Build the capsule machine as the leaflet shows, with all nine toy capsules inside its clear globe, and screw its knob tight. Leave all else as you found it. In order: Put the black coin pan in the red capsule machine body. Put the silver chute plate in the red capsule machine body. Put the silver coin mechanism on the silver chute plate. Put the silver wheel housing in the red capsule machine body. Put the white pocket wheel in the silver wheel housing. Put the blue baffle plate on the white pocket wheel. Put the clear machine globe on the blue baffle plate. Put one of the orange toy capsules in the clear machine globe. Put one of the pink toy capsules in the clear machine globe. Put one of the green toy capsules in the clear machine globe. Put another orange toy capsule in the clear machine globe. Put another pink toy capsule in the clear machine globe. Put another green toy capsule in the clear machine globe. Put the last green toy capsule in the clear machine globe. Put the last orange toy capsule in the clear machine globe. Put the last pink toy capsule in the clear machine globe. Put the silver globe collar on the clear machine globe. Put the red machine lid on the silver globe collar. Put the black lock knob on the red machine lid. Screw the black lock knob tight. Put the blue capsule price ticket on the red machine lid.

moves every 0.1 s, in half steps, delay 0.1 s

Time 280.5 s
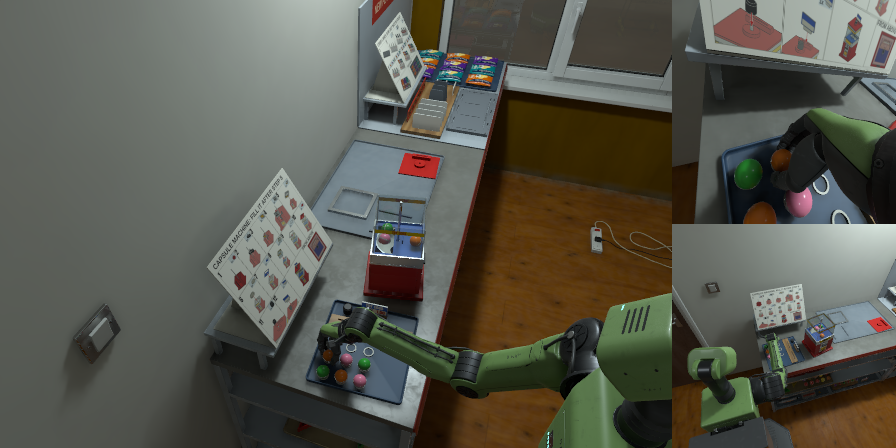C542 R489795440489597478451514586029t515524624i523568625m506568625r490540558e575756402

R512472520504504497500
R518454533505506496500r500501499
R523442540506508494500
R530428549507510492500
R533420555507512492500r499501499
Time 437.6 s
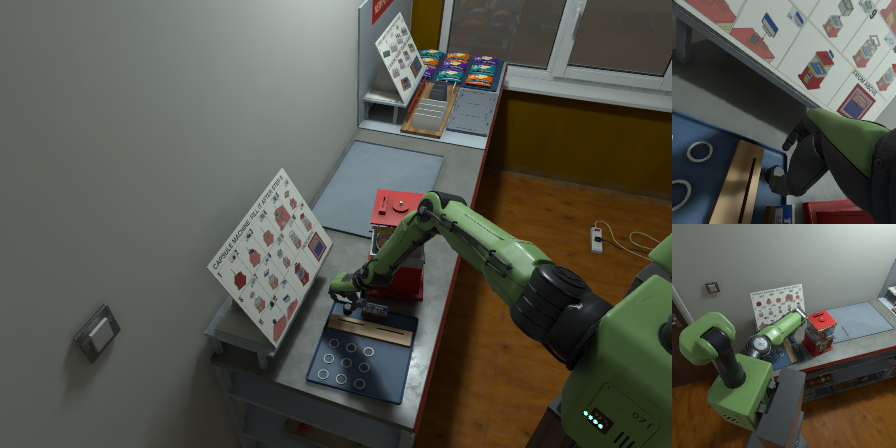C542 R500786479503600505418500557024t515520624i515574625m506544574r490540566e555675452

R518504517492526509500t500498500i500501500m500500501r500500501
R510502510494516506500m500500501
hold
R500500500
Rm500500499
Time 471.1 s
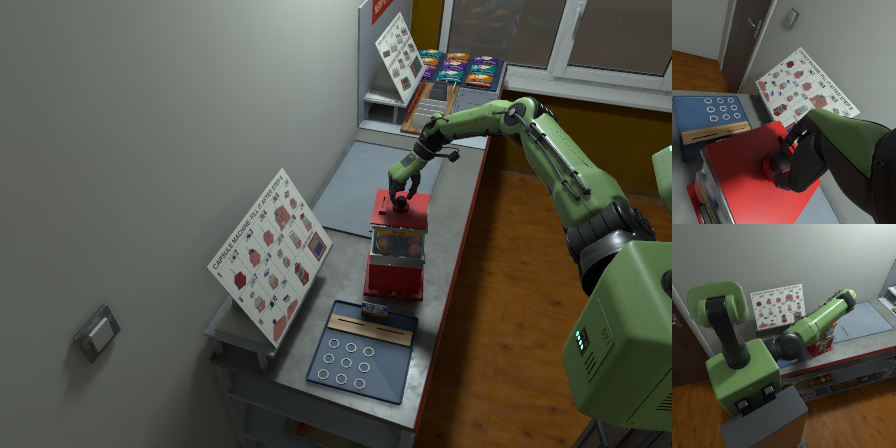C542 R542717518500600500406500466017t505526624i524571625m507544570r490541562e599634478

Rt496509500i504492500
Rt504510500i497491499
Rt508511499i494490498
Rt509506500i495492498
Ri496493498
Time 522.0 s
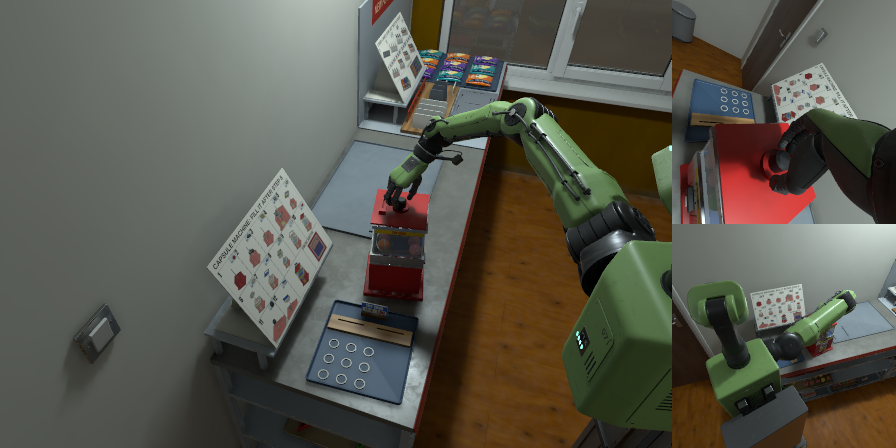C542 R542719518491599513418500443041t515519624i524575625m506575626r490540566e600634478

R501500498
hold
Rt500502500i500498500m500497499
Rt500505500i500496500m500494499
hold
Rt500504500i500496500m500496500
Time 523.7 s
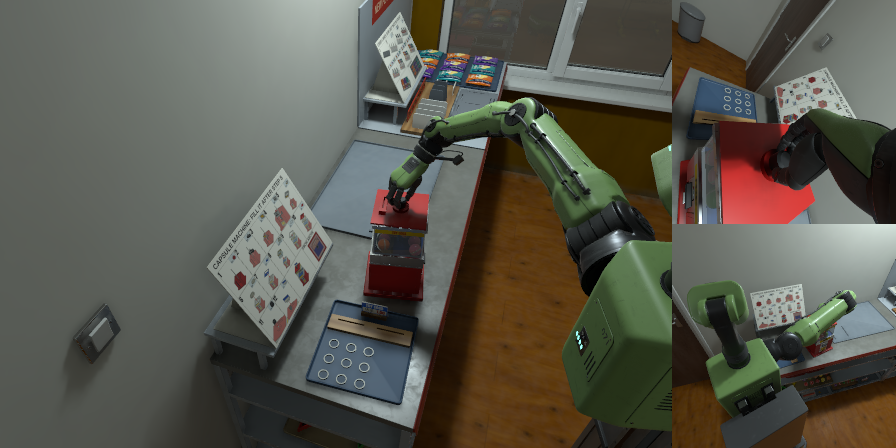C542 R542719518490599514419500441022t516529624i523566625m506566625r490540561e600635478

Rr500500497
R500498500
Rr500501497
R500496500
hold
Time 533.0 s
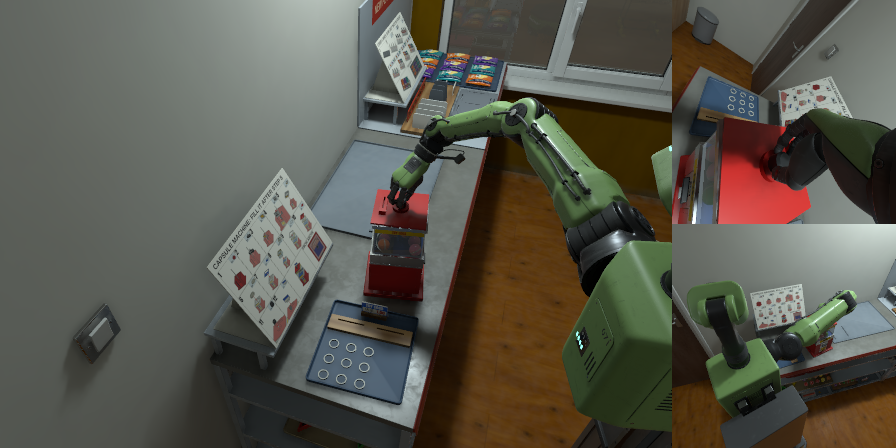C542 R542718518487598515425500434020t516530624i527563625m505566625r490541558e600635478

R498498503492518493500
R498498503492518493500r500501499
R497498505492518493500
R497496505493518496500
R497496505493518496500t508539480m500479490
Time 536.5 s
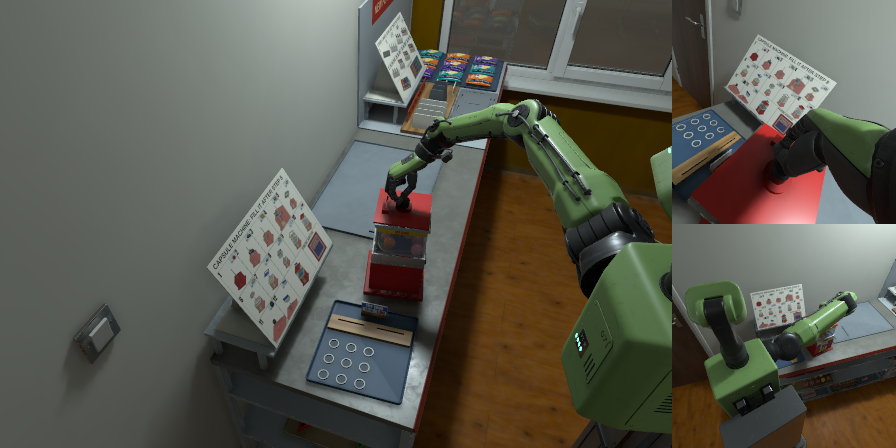C542 R541718517499598481400500501000t533556615i524553624m502552622r490543556e602636478

Rt488507496i496486495m503492496r500501498
R505498498t488500500i498489498m501496499
Rt488492503i500494500m499500501r499501498
Rt489486505i502497501m500502502r499501498
Rt489484505i502498500m500502501r500500501
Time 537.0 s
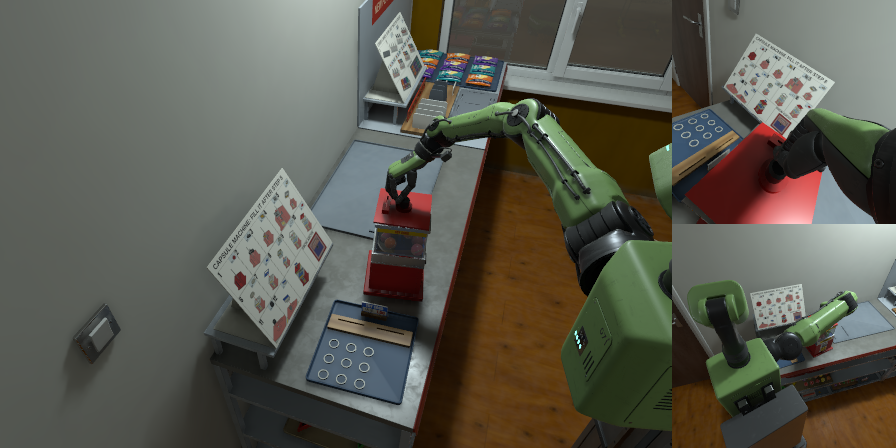C542 R541718518499598481400500502000t528553616i520556627m506553624r490544554e602635478

Rr500499503
Rt490494503i500493498m500496498r500498505
Rt493510496i498484493m499487493
Rt495523487i496476488m498480488
R509504500t495523487i496476487r500501499
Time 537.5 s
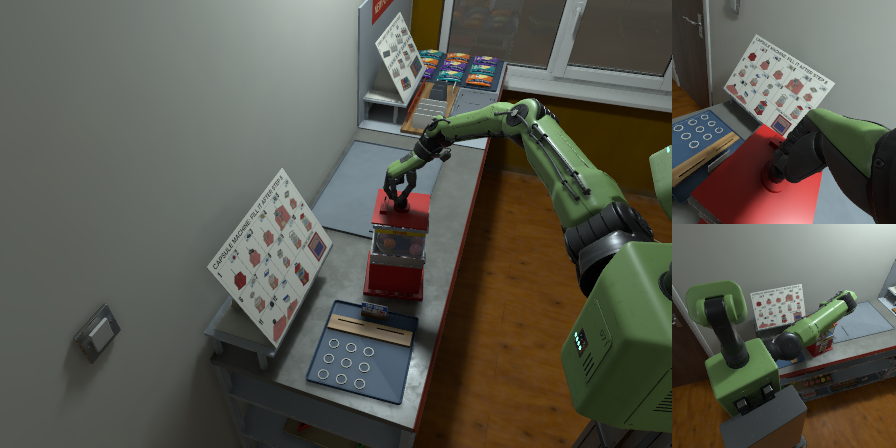C542 R540717518499598481400500501000t526551616i521556627m506556625r489542558e601635478

R507504499
R505502498502500501500i492476488r500501498
R503500499t494521487m497485491
R503500499t494521488i491475488
hold
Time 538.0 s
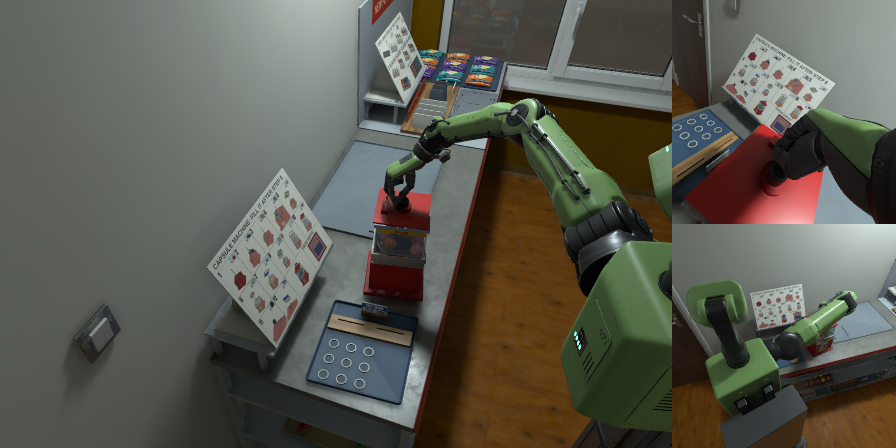C542 R539718518499598482400499501000t527554616i527558627m507551623r489543556e601635478

R507500499500500500500t494521488i492473487
Ri494471487
R505498498t494516490i494474489m498487493r500501498
Rt493509494i495478492m498490495
Rt492502498i496482494m499494497r500501498
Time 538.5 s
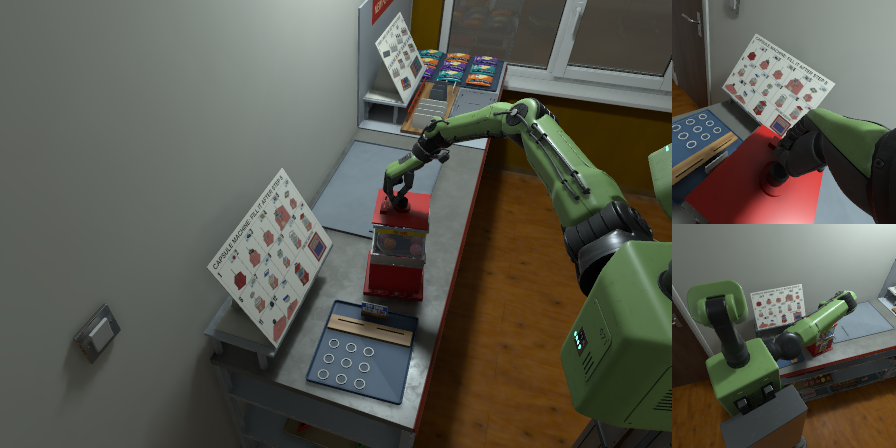C542 R539717518499598483400499502000t526555617i523560627m505552624r489544555e601635478

Rt491494501i498487497m500496498r500501498
Rt492487504i503492499m501499500r500501498
R508500498t493490504i501491498m500498499r500500501
Rt495507497i497483493m500490494r500499504
Rt498522488i495476489m499482489
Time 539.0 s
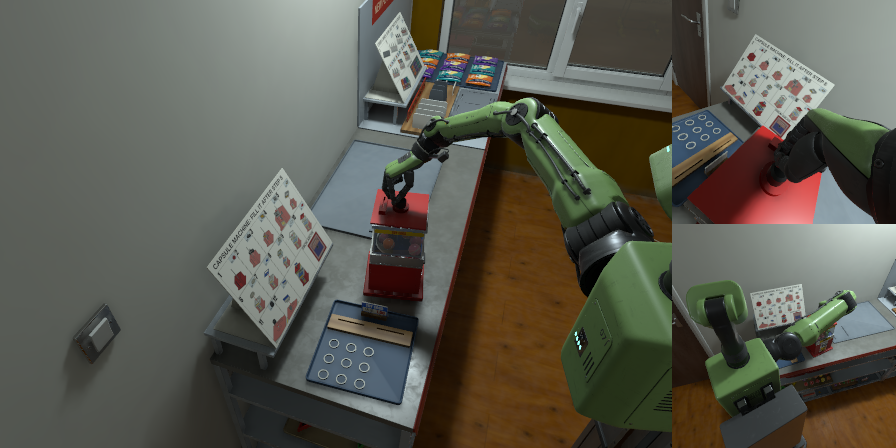C542 R539717517499598483400499502000t523549618i523556627m506554625r490543555e601635478

R507504499500500500500t499526485i495474487m498480488r500499502
R503504499
R503500499502502501500m499483489r500500499
R503500499t498523486m499486491
R504498500i492472486
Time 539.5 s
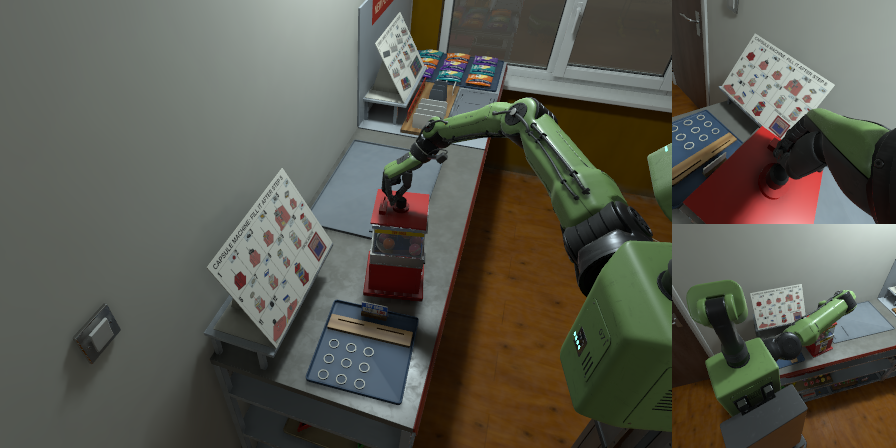C542 R537717517498599483400499502000t522554617i525558627m506549623r490543556e601635478

R506498501501500498500t499523486m499486491
Ri492471486
R507500499500500500500t499522485i492472487
Rt498516488i493475489m499489493r500501498
Rt497509493i495479493m500493496
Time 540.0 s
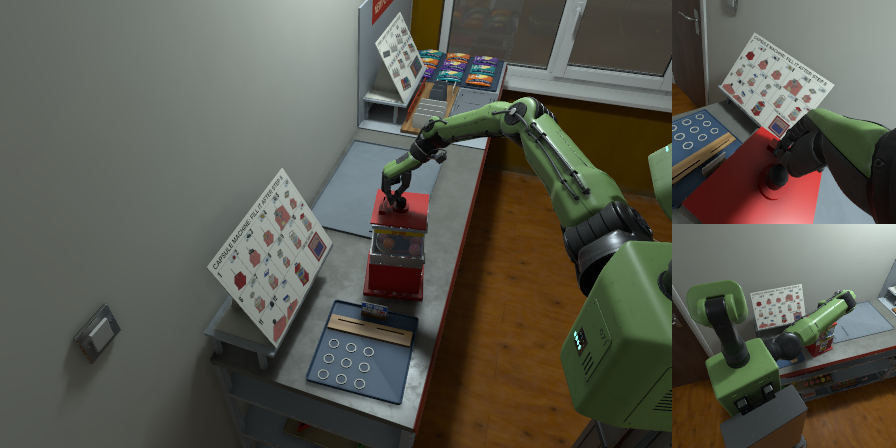C542 R537717518498599484400499502000t521555617i526559627m506548622r490543556e600634478

R505498498t496502497i496483495m500496498r500501498
Rt495495501i496489497m499500500r500501498
Rt495488504i497495499m499503502
Rt496489503i498496499m500503501r500500501
Rr500499504
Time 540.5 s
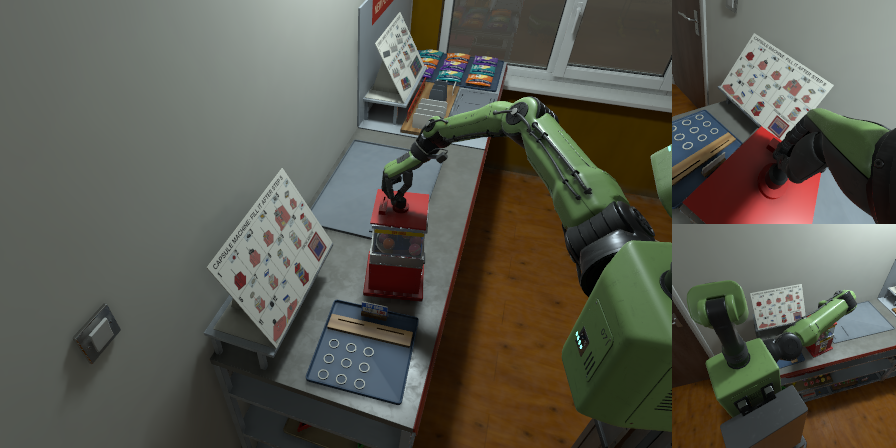C542 R538717518498599484400499503000t517547618i525555627m506551624r490544554e600634478

R503494499497500501500t497492503i499498499m500502500
R503478502493498501500t497487504i500504500m500507501r500498506
R494470499490502501500t498482504i501510501m500513501r500497507
R472474493492512507500t499484503i501515501m500513501r500498507
R452486487493522512500i500514500r500499505
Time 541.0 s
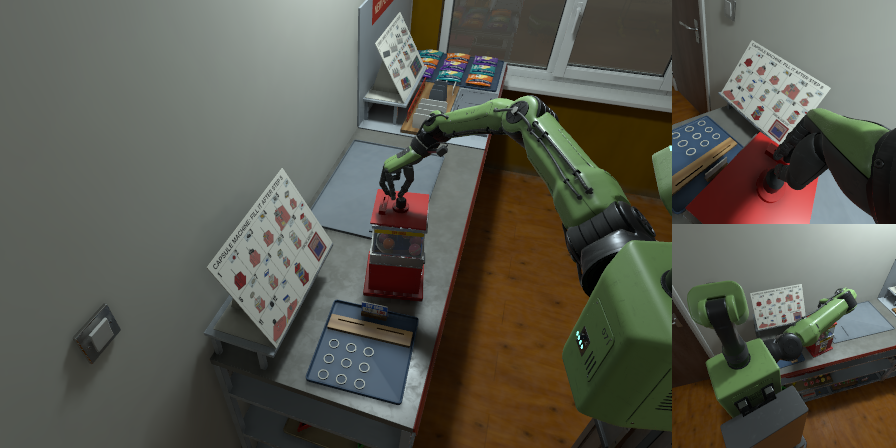C542 R535712517496598479400497506017t514529623i525560628m506563625r490540563e600633478

R444498482496528516500t500496501i500511499m500504500
R446508481497530517500i500504499
R452514480497532517500i500500499
R456516476497532517500t501501501
R460518473497532517500
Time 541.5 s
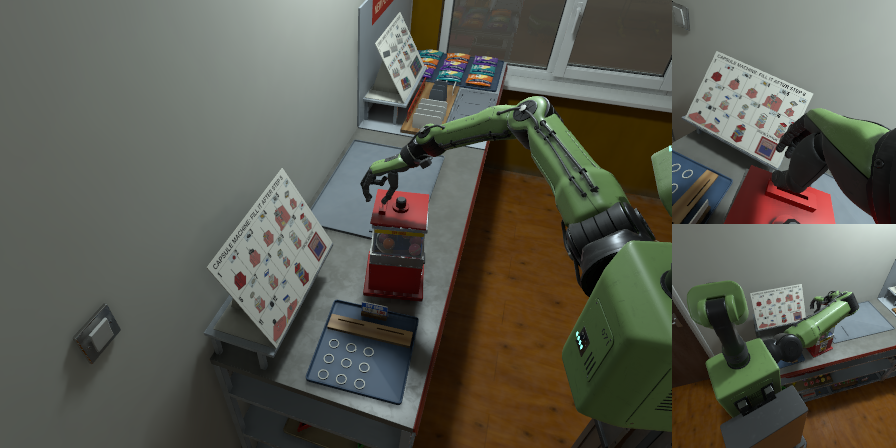C542 R521714512476595479407484532027t515525624i524568626m506567625r490540566e604635478

R466518472497534517500i500500499
R471518470498534515500
R478516469498534515500
R485516469501534514500
R491516467499534513500
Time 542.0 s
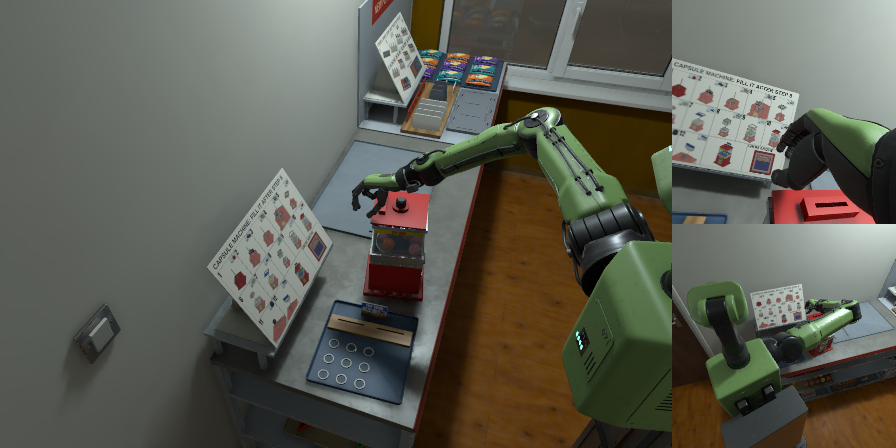C542 R513718505458590488424473559026t515526625i524567625m506567625r490540566e611643478

R498518467499534511500
R503516465499534511500
R508516465500534509500
R510514466498536508500
R511514467494536506500
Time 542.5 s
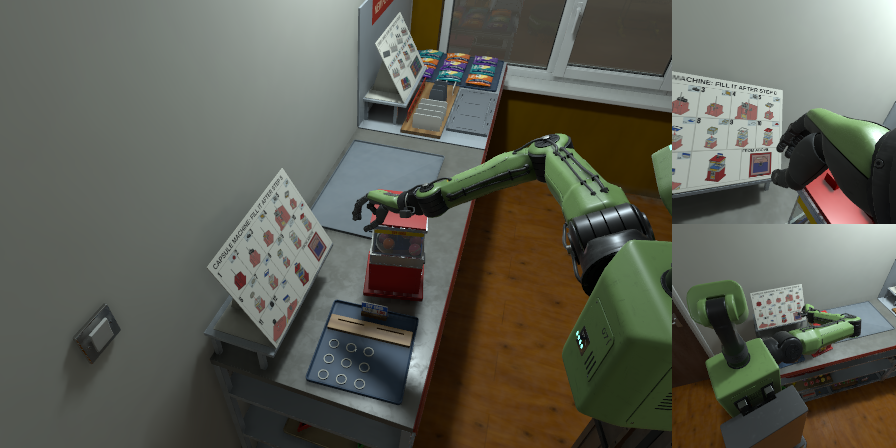C542 R514722496449586502449468580026t515526625i524568625m506567625r490540566e619660475

R511512467494534503500
R513510468495534502500
R512510470493536501500
R513510473489536499500
R513510473490534497500
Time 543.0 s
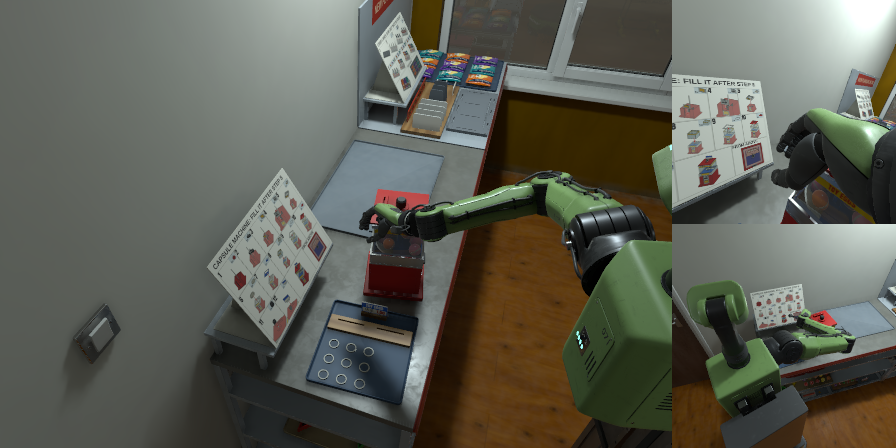C542 R517725489449585512477474594026t515526625i524568625m506567625r490540566e621680467

R512510475489532496500
R510510478487534495500
R511508481486534492500
R510508478486532492500
R510506478486530492500
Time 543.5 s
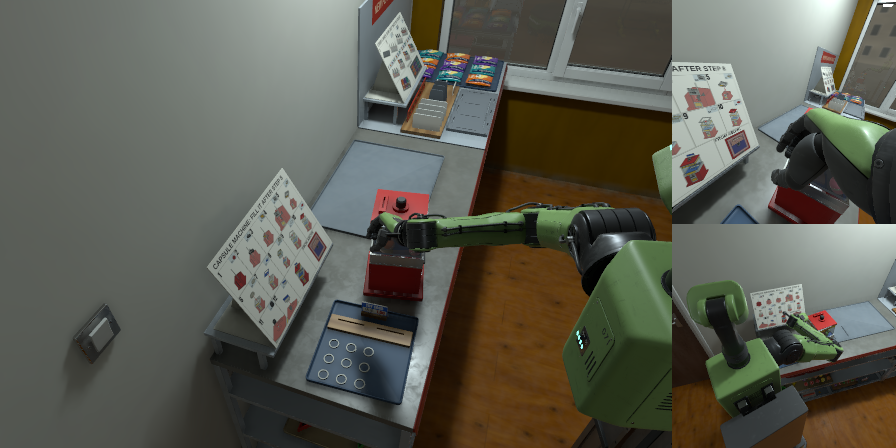C542 R520727483458590515505486599026t515526625i524568625m506567625r490540566e613694457

R511506481486528492500
R509504484486526492500
R508504486488522493500
R504502489491518495500
R504502493495512497500
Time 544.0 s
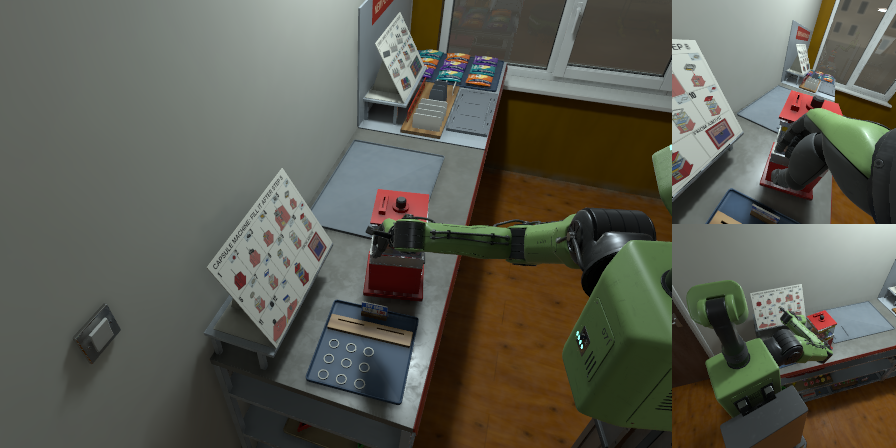C542 R523729479467593513526496596026t515526625i524568625m506567625r490540566e605701451

R502500497
hold
R500500500500500500500
hold
R498502499
R498508499e497512501
R500518500e497522501
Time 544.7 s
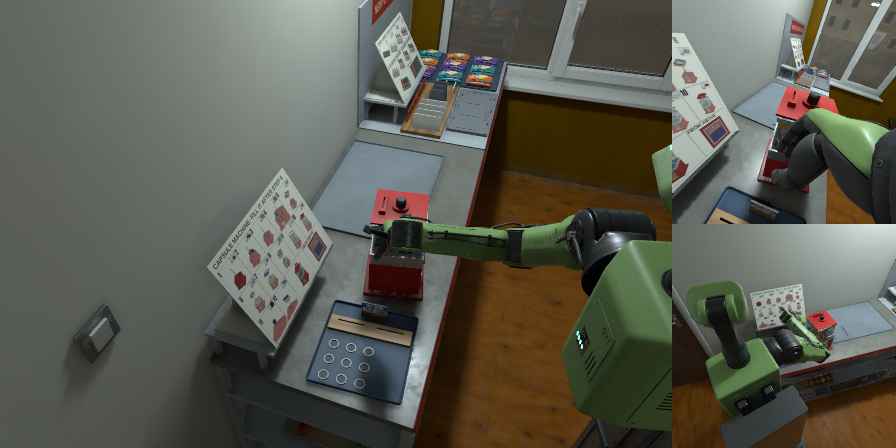C542 R523729478468594512528497596026t515526625i524568625m506567625r490540566e604702451

R500530500e497534501
R500540500e500540500
R500550500e501546498
R500556500e502548497
R499554497e501548498
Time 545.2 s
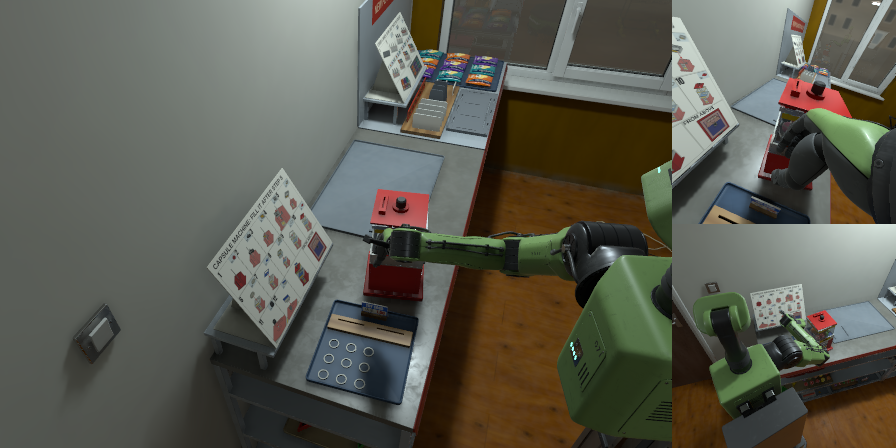C542 R523739478468594512528497596026t515526625i524568625m506567625r490540566e604712451

R499550497e501548498
R501546498e498546499
R500548500e500546500
R500548500e498546499
R498546499e498546499
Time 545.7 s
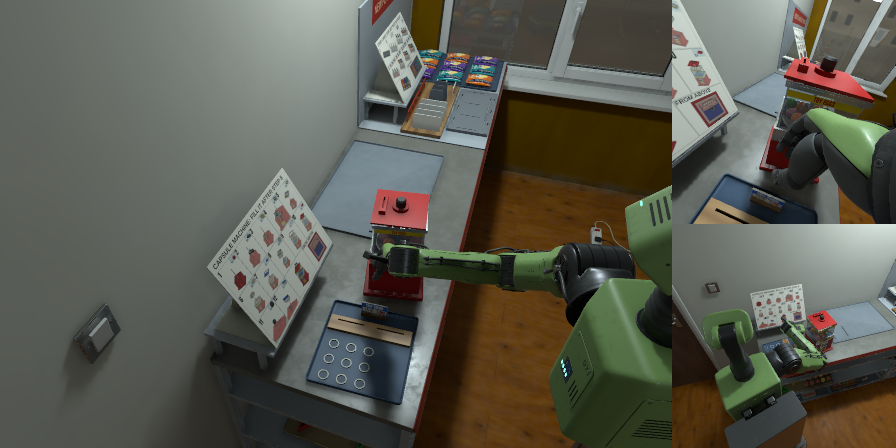C542 R523753478467594512528498596026t515526625i524568625m506567625r490540566e604725450

R499544497e498546499
R499546497e500546500
R500546500e500546500
R500546500e500546500
R500548500e498546499
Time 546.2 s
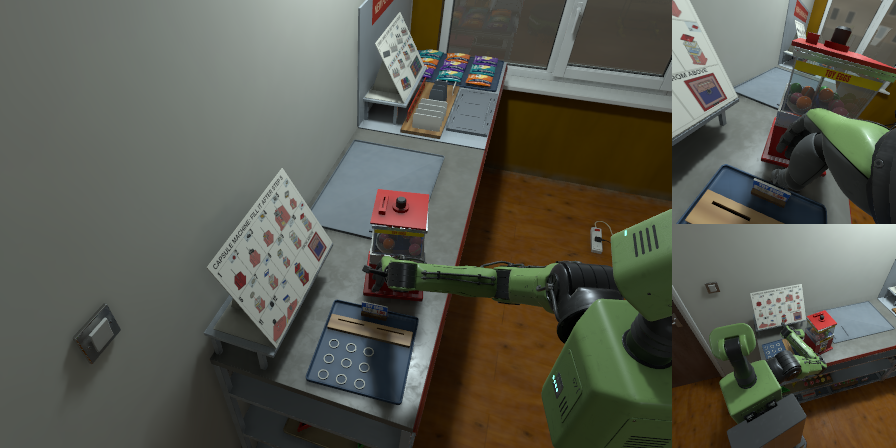C542 R523765478467594512528498596026t515526625i524568625m506567625r490540566e604738450

R498548499e498546499
R498548499e498546499
R500544500e498546499
R501536498e497544501
R501526498e496536503
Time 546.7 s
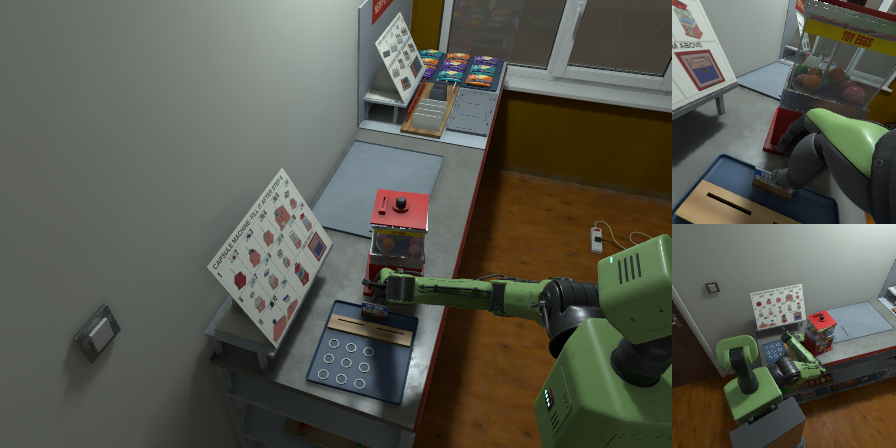C542 R523777478468594512528497596026t515526625i524568625m506567625r490540566e604750451

R498516499e497520501
hold
hold
hold
hold
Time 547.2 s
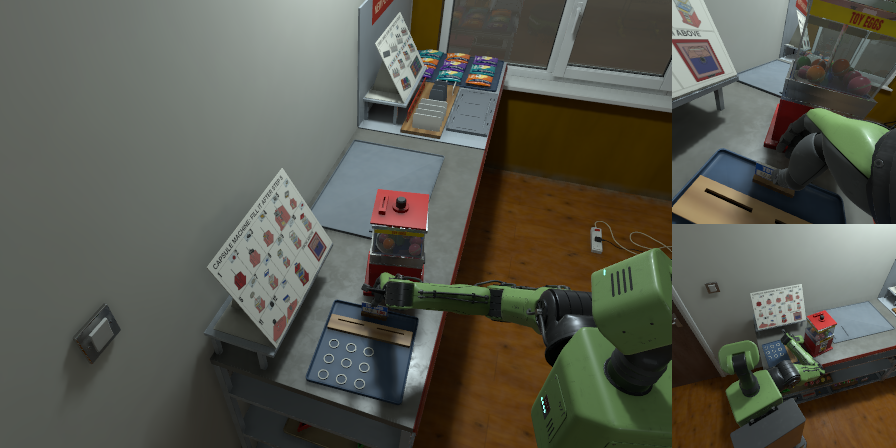C542 R523780478468594512528497596026t515526625i524568625m506567625r490540566e604752451

R500516496496502500500
R499532490493504501500
R498536492493502501500
R500530496
R503518499
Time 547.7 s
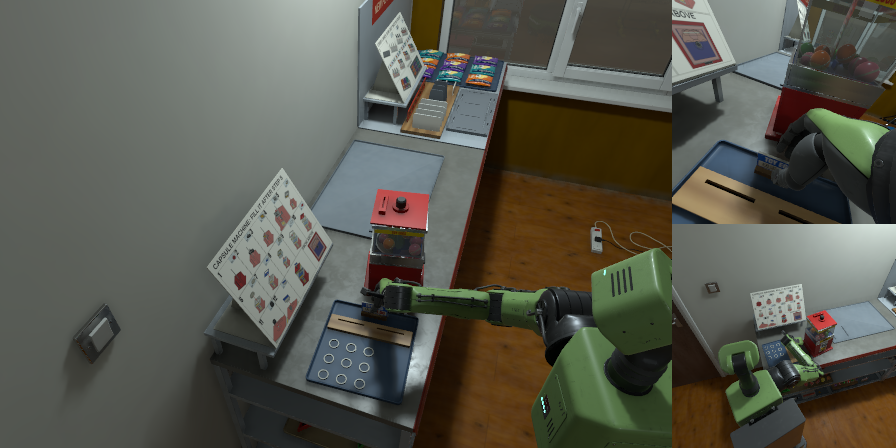C542 R523786477468594509530501595026t515526625i524568625m506567625r490540566e604755448

hold
R500502500500500500500
Rt500505500i500497500m500496500
Ri500496500m500495500
Rt500505500i500496500m500495500
Rt500505500i500496500m500495500
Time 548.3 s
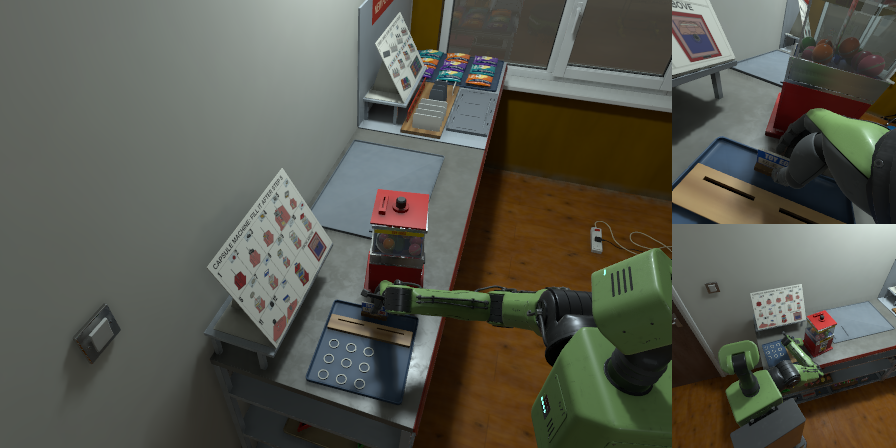C542 R523787477468594509530502595018t515531625i524564625m506563625r490540566e604755448

Rt500505500i500496500m500495500
Rt500505500i500496500m500495500
Rt500505500i500496500m500495500
Rt500505500i500495500m500495500
Rt500505500i500495500m500499500
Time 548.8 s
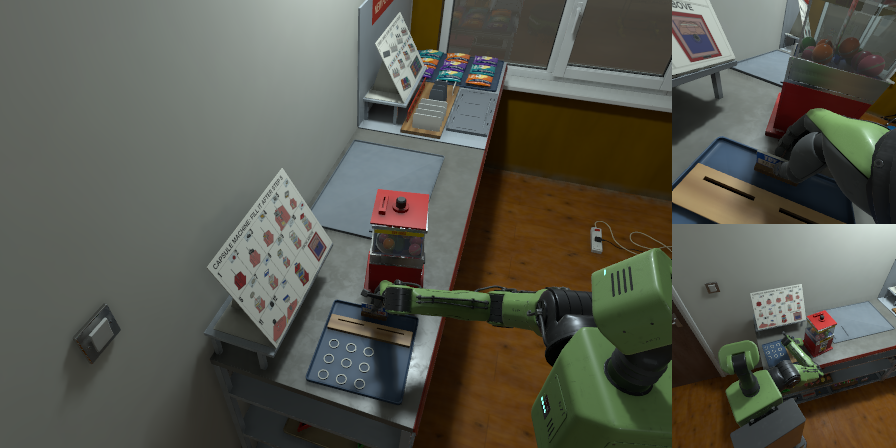C542 R523787477467594509530502595005t515538625i524558625m506556626r490540566e604755448

Rt500501499i499495500
Ri499495500
Rt500506498i499499499m500496498
Rt500511497i499498498m500494498r500501498
Rt501515495i499496497m499493497r500500497
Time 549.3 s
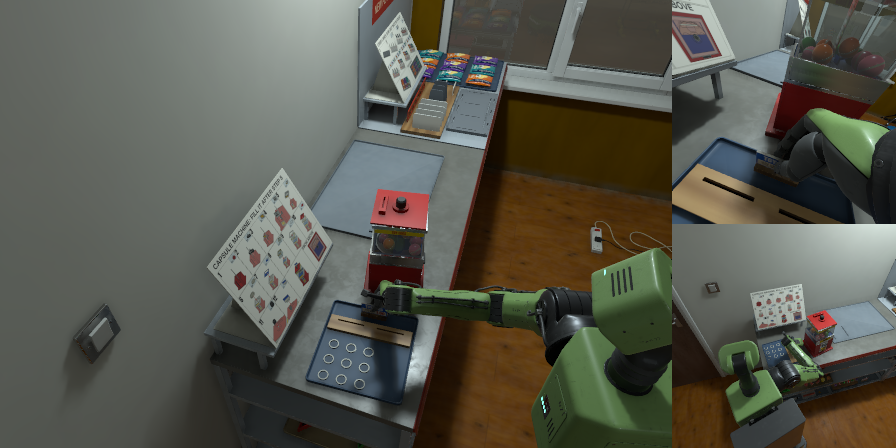C542 R523787477467594509530502595001t515539624i524555626m507555625r490540566e604755448

Rt501513496
Ri499494498r500500497
Rr500500497
hold
Rr500501497
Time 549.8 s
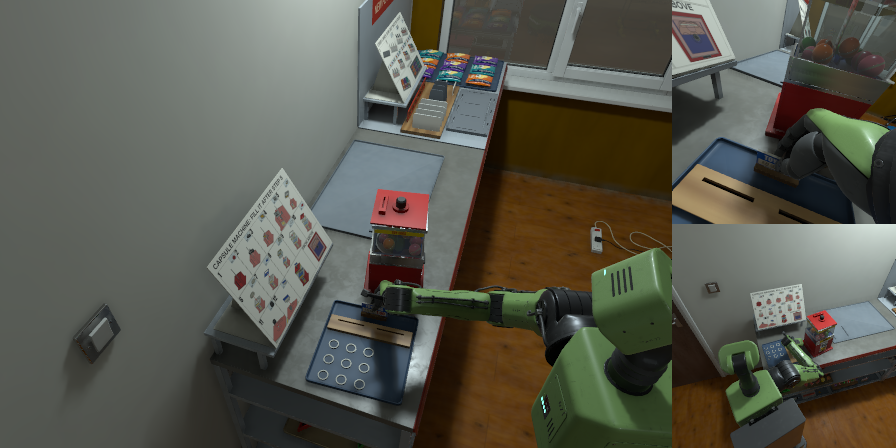C542 R523787477468594509530502595000t515541624i524555625m506555626r490540561e604755448

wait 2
Rr500501498
R498502499
hold
Rr500501499
hold
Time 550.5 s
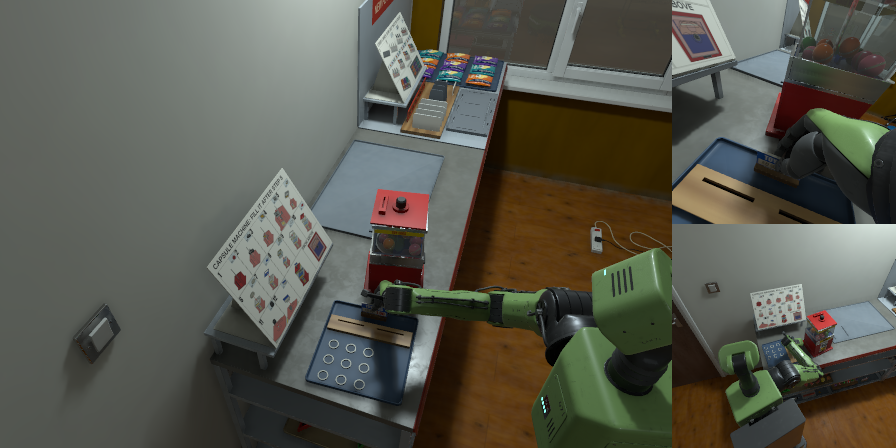C542 R523787477467594508530502595000t515541624i524555625m506555626r490542557e604755448

hold
R500498500
R500486500e500486500
R500470500e500470500
R500454500e499458502
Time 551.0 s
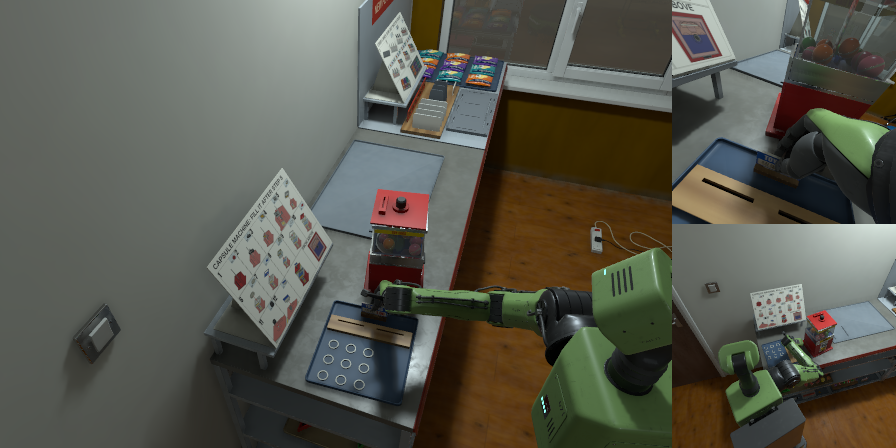C542 R523785477468594508530502595000t515541624i524555625m506555626r490543556e604752448

R500446500e498454503
R500446500e499452502
R500452500e500454500
R502454501e500454500
R502456501e500454500
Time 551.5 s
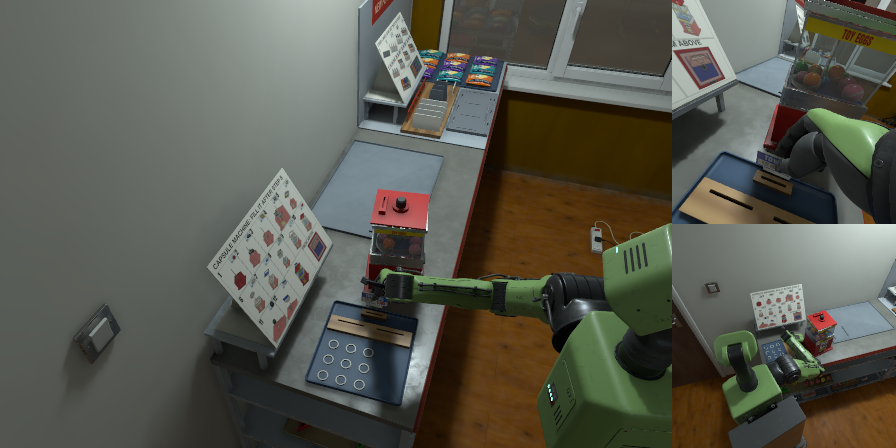C542 R523772477468594509530501595000t515541624i524555625m506555626r490543556e604740448

R500454500e500454500
R500452500e500454500
R500456500e500456500
R500468500e504460497
Re502478497
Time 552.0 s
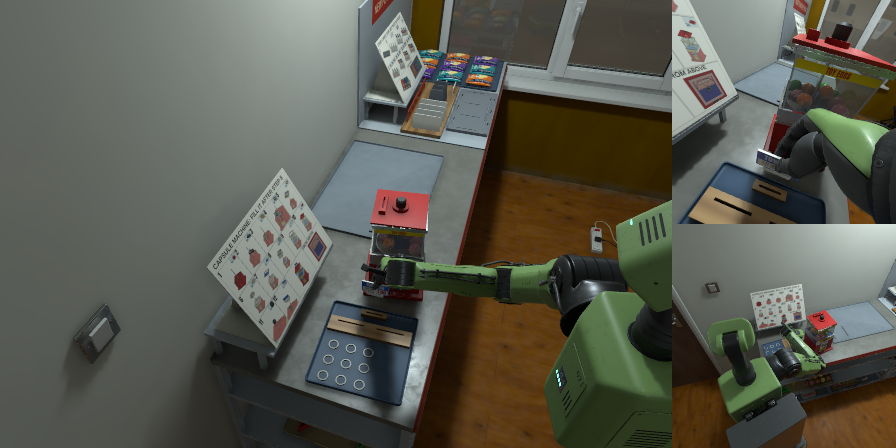C542 R523760477468594509530501595000t515541624i524555625m506555626r490543556e604728448

hold
hold
hold
hold
R513512485500490500500
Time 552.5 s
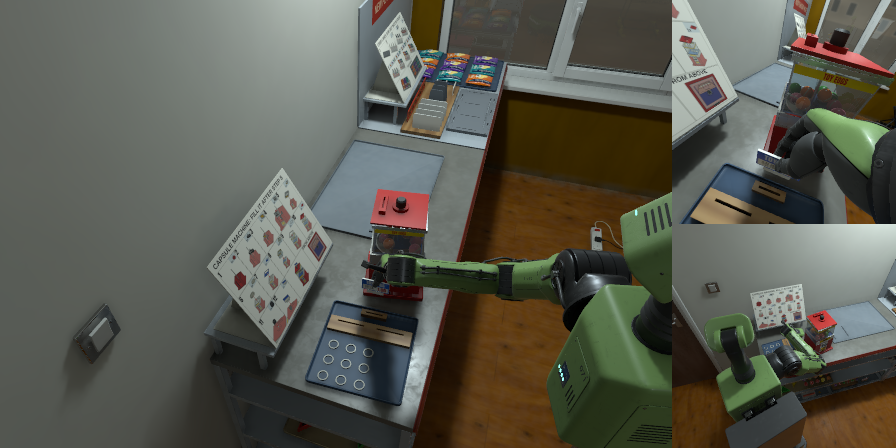C542 R523760477468594508530502595000t515541624i524555625m506555626r490543556e604727448

R527528472500482500500
R542542462500474500500
R549546458502468501500
R555544460502464501500
R554536466502462501500
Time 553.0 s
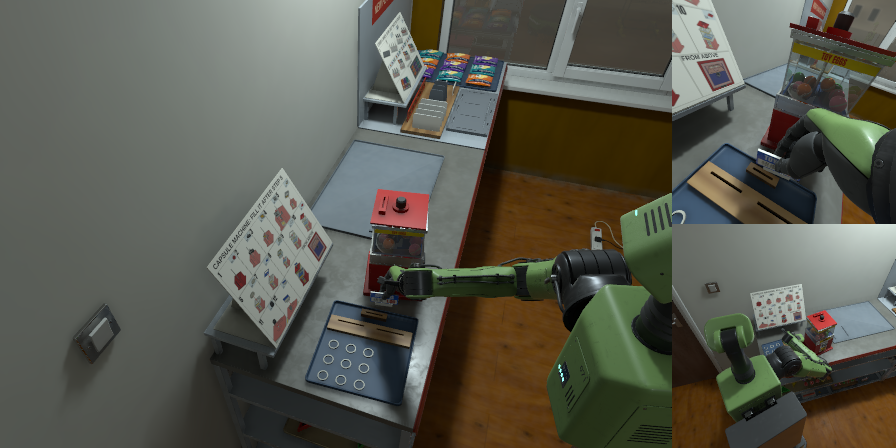C542 R532769469466594503509500600000t515541624i524555625m506555626r490543556e622725449

R550528473502462501500
R545520482502462501500
R538512489501464503500
R530504496501464503500
R519494504499464502500
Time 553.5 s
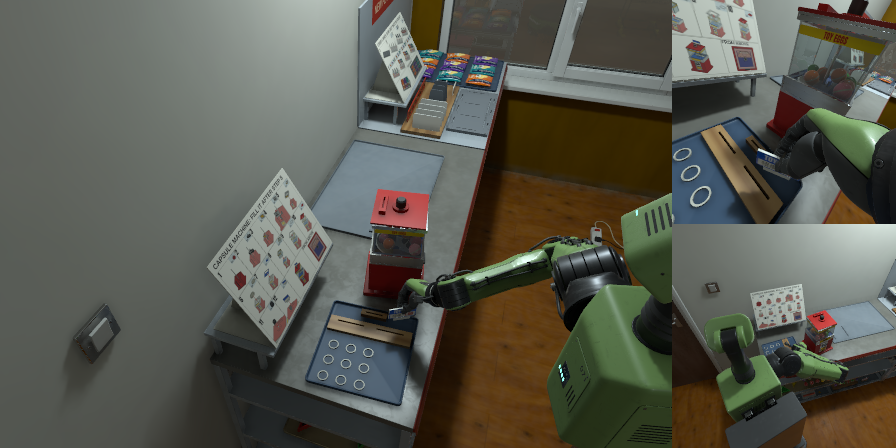C542 R544774463465594493476498597000t515541624i524555625m506555626r490543556e637707460

R508488511500462500500
R493482517498462499500
R478478520499464497500
R462472522499464497500
R448468524497464496500
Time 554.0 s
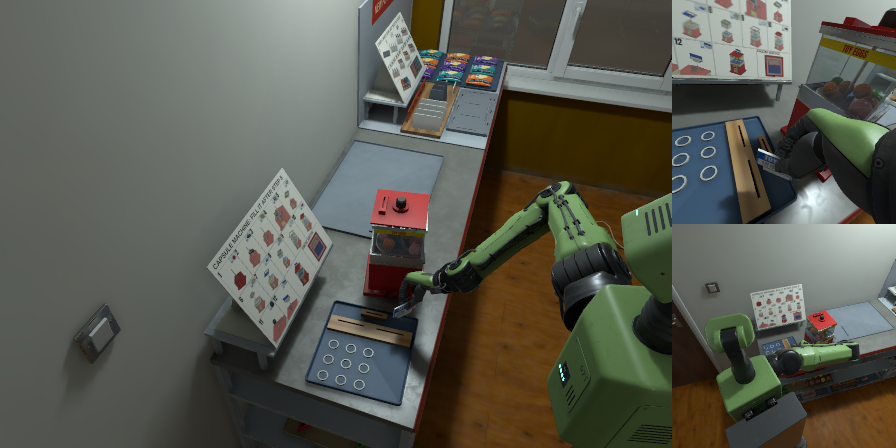C542 R542770467470594482445499584000t515541624i524555625m506555626r490543556e624679475

R434462527497464496500
R424458529500464496500
R418448532501462498500
R417440534500462500500
R420430536500464500500
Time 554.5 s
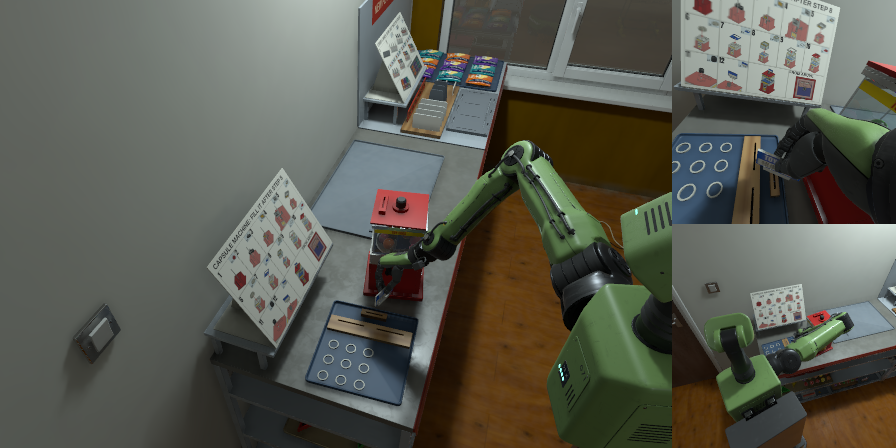C542 R524759474481594472420501560000t515541624i524555625m506555626r490543556e599657478

R430424539500466500500
R443420548500470500500
R459420557500474500500
R476422567500476500500
R491422573500478500500t501511497m500493497
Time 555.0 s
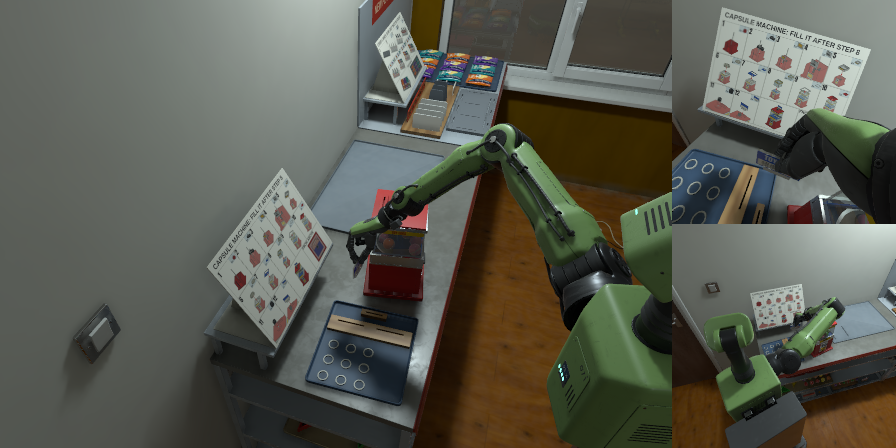C542 R509739487489594468407502536000t515541624i524555625m506555626r490543556e589646475

R504420575499482502500
R515418572499484502500
R524418568500484500500
R533420564500486500500
R546428560500488500500
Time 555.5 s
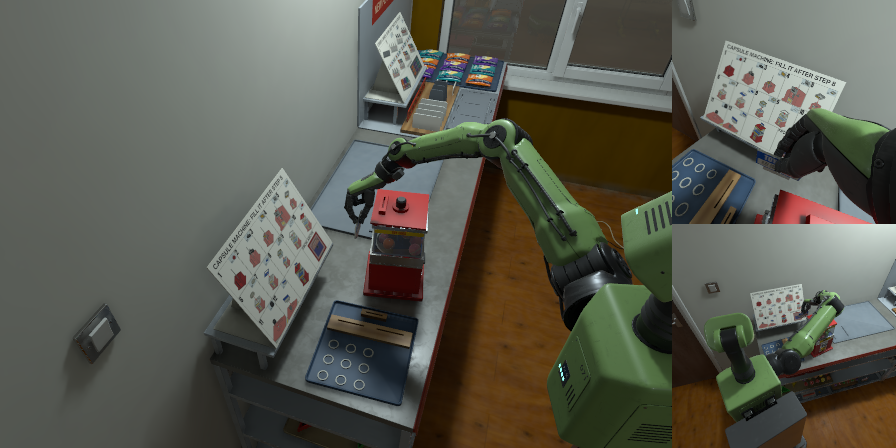C542 R512718506494594467402501521000t515541625i524555625m506555626r490543556e588644474

R558438556498490499500
R565454548497492498500
R566470537497494498500
R558486528497496498500
R547494519
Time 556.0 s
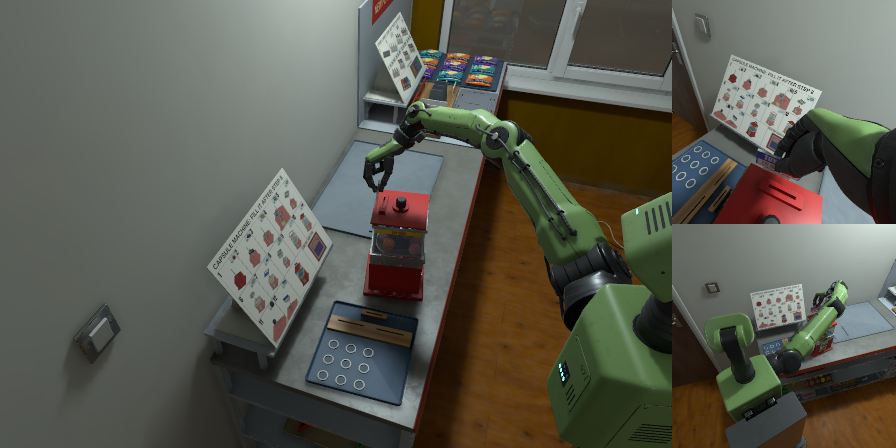C542 R528705519497593465401502513000t515541625i524555625m506555626r490543556e591648475

R527498508498498499500
hold
hold
hold
hold
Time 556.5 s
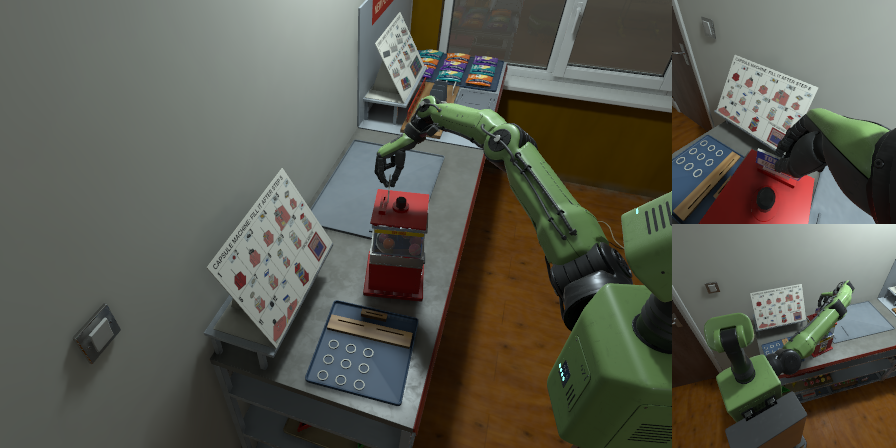C542 R533705521497593464401502512000t515541625i524555625m506555626r490543556e592649476

hold
R500490500e498490499
R500474500e498474499
R498456499e498460499
R499448497e498454499
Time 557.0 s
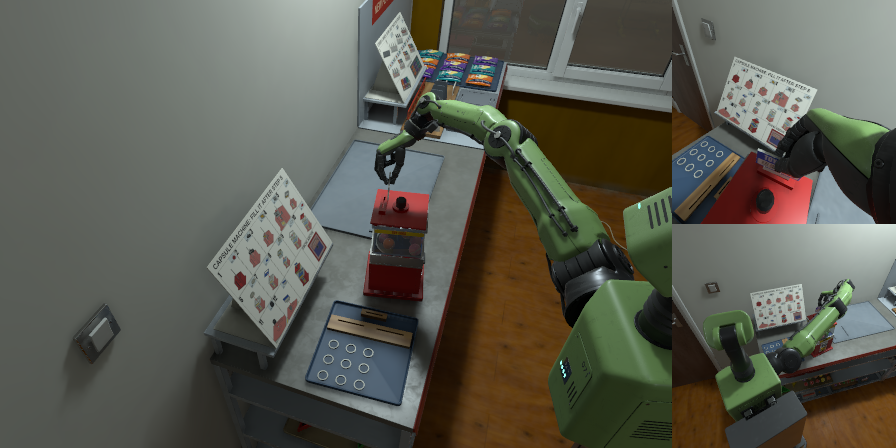C542 R533700521498593464401502512000t515541625i524555625m506555626r490543556e592644476

R501450498e498454499
R501460498e500456500
R500478500e502470501
hold
R500500500
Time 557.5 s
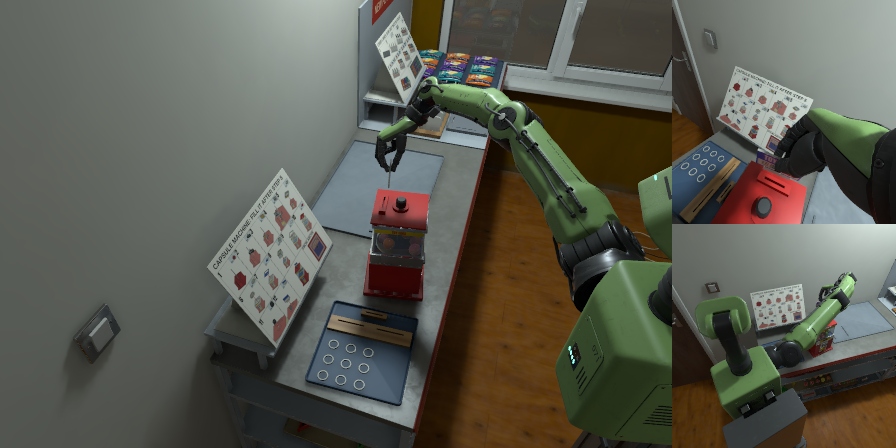C542 R533692521498593464401502513000t515541625i524555625m506555626r490543556e592635476

hold
hold
hold
R496520500503502499500
R490542501505506498500
R487560502508510498500t501511496m499492496
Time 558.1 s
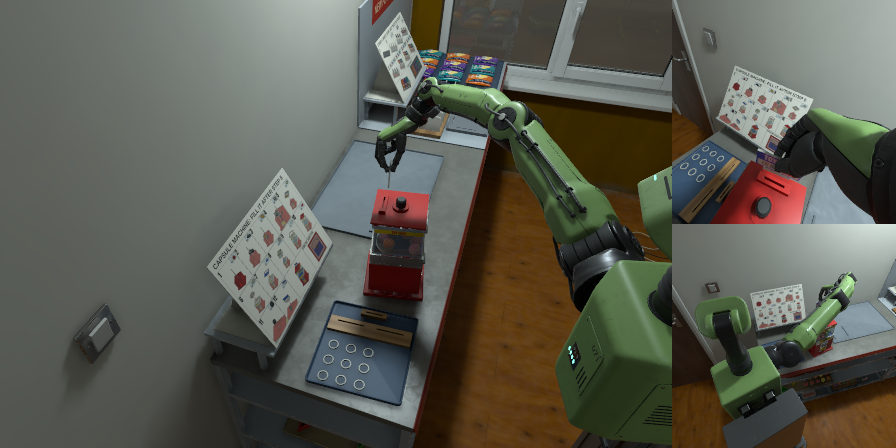C542 R532694521498594465401502514000t515541625i524555625m506555626r490543556e592636476

R486564501508510498500
R489558499508508498500
R494544499506506497500
R496522500505504498500
R498506499
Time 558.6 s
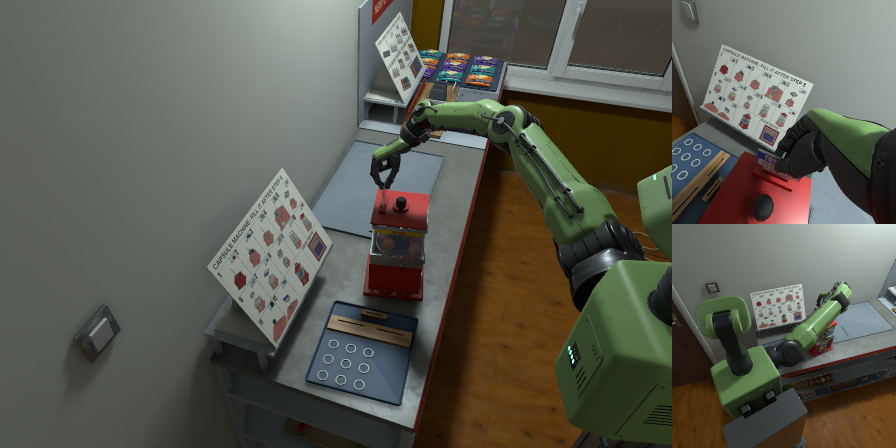C542 R530708521498596471402504521000t515540625i524555625m506555626r490543556e593638476

R500500500
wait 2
R498502499
R498506499502500501500
R501506498
R505502498498500499500
